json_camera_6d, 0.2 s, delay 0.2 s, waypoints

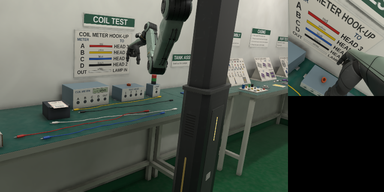R -79 -246 1859, -12 97 21, -64 -24 73, 69, tips 20 -4 149, 19 116 150, 8 53 90, -13 48 80. Base. Camera 510, 8 -97 -25
{"arm": {"position": [-0.079, -0.246, 1.859], "rotation": [-0.756, 0.044, -0.653, -0.642, -0.239, 0.728], "gripper": 0.069, "thumb": [0.020, -0.004, 0.149], "index": [0.019, 0.116, 0.150], "middle": [0.008, 0.053, 0.090], "ring": [-0.013, 0.048, 0.080]}, "base": [0.000, 0.000, 0.000]}

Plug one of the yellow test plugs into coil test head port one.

{"arm": {"position": [-0.034, -0.259, 1.873], "rotation": [-0.894, -0.101, -0.436, -0.400, -0.259, 0.879], "gripper": 0.058, "thumb": [0.020, 0.003, 0.149], "index": [0.019, 0.108, 0.150], "middle": [0.008, 0.052, 0.090], "ring": [-0.013, 0.048, 0.081]}, "base": [0.000, 0.000, 0.001]}
